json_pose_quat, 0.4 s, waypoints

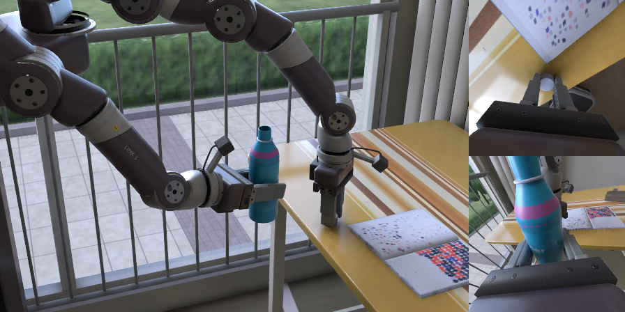R 412 364 129, 26 93 -25, 96 -27 0, 55. L 474 498 20, 2 1 -100, 21 -98 -1, 28. Camera 1047 -470 720, -58 68 -45, 76 65 0
{"right": {"position": [0.412, 0.364, 0.129], "rotation": [0.371, -0.630, -0.477, -0.488], "gripper": 0.055}, "left": {"position": [0.474, 0.498, 0.020], "rotation": [0.004, -0.995, -0.104, -0.008], "gripper": 0.028}}

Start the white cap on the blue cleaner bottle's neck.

{"right": {"rotation": [0.370, -0.630, -0.477, -0.489], "gripper": 0.046}, "left": {"position": [0.466, 0.492, 0.074], "rotation": [0.004, -0.995, -0.096, -0.015], "gripper": 0.001}}
